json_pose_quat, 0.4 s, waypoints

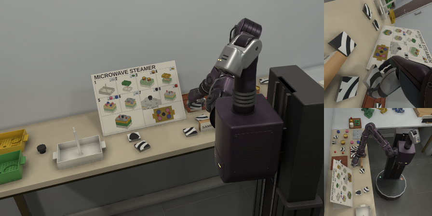R 103 -548 88, -12 -46 -88, 99 -14 -6, 34, tips 13 8 105, 13 70 106, 5 38 53, -8 35 48, -18 34 44. Base. Camera 298 749 853, -2 -86 -50, -99 7 -8
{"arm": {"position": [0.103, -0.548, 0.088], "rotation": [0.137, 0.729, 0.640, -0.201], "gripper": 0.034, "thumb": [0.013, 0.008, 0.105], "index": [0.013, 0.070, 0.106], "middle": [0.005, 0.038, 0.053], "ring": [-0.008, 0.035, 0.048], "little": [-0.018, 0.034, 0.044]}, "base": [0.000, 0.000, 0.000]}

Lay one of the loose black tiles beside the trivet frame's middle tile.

{"arm": {"position": [0.060, -0.618, 0.088], "rotation": [0.079, 0.861, 0.442, -0.241], "gripper": 0.018, "thumb": [0.013, 0.019, 0.104], "index": [0.014, 0.058, 0.105], "middle": [0.005, 0.037, 0.053], "ring": [-0.008, 0.034, 0.048]}}
